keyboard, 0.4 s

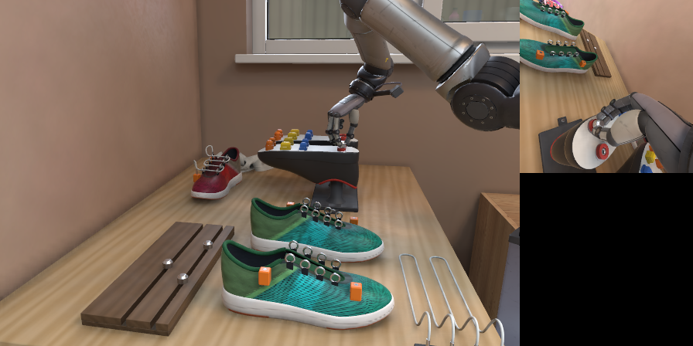R 203 207 1037, 0 100 0, -95 0 -33, 11, tips 13 27 105, 20 51 105, 6 51 106, -9 34 54. Base. Camera 382, 0 27 96, 100 0 0

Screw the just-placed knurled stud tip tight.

> e46 x11 thumb 0 2 -1 index 0 -2 -1 middle -1 -1 -1 ring 0 0 -3
